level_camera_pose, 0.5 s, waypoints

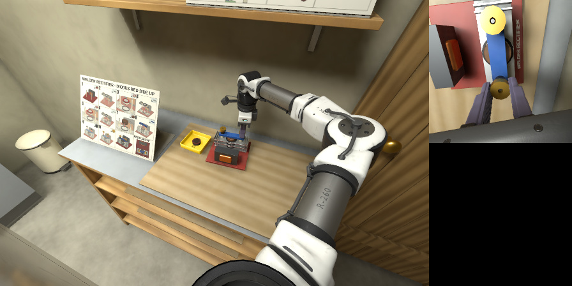R 118 504 582, 0 100 0, 16 0 99, 25. Base. Head 23 44. Camera 1456, 0 70 72, 100 0 0
R529626395500600500516500599025 B500500500 E500500

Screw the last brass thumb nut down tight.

R529626395500600500555500584040
